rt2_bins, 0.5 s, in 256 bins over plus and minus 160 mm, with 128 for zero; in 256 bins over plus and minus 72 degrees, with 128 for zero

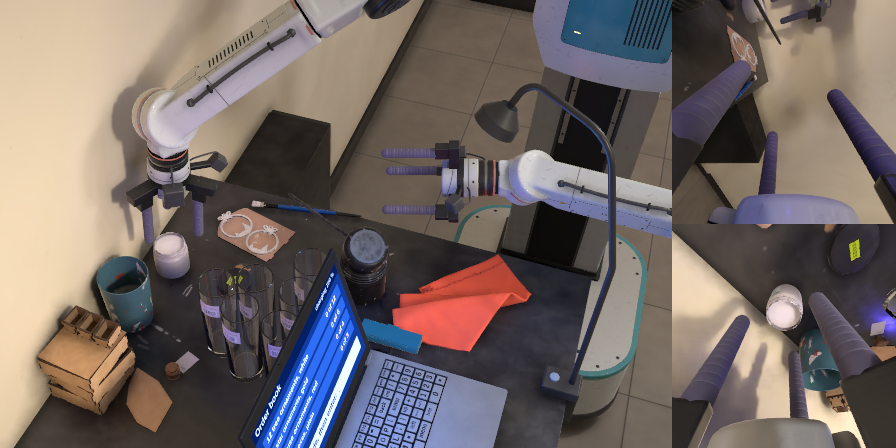R 633 -632 862, 0 -10 -100, -10 99 -10, 80. L 420 -306 890, 23 -97 -11, 3 -10 99, 100. Camera 1542 -17 1964, -66 -23 -72, -34 94 1

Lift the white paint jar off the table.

0 130 126 126 128 128 128 79 127 115 115 119 125 130 35
